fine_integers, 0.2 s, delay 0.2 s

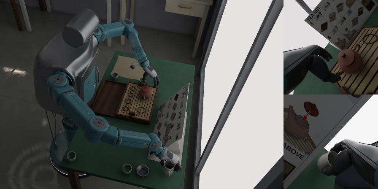R 694 -334 75, 1 0 -100, 100 -5 1, 50, tips 15 14 124, 21 78 125, 4 79 125. L 479 222 120, 0 0 -100, -97 26 0, 62, tips 15 -8 124, 21 -85 126, 4 -85 125. Base. Camera 602 -1047 1280, -9 70 -71, 97 21 8
69378,-33435,7529,22761,21554,88,4971,1521,1363,12426,2137,7769,12517,393,7899,12493,47868,22159,12046,-19166,24885,-40,6176,1512,-844,12423,2093,-8494,12550,417,-8546,12513,0,0,0

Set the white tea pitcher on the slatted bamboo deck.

61491,-33629,11082,23322,21011,61,3493,1639,3563,12022,2098,6315,12240,406,7041,12315,47846,22161,12059,-19166,24879,-38,6173,1521,-855,12425,2076,-8499,12552,420,-8548,12518,2,3,0
